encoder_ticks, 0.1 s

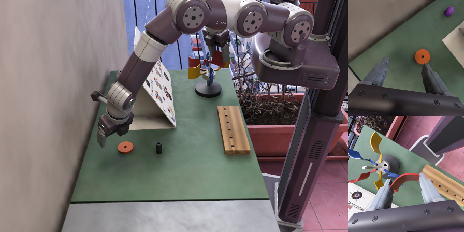R joints -41 11 43 100 -5 43 -10, 268 -27 231, -19 -24 -95, -82 58 1, 58. L joints 33 73 -6 78 45 32 76, 553 415 125, 35 -22 -91, -53 -85 0, 74. Torso joints 832. Base. Camera 165 1091 781, 20 -77 -61, -97 -25 -1
1582,2177,2542,3186,1989,2535,1939,58,2428,2880,1976,2938,2559,2414,2918,74,832,0,0,2048

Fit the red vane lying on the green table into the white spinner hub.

1598,2224,2542,3208,1940,2609,1960,53,2428,2879,1980,2934,2557,2415,2920,74,832,0,0,2048
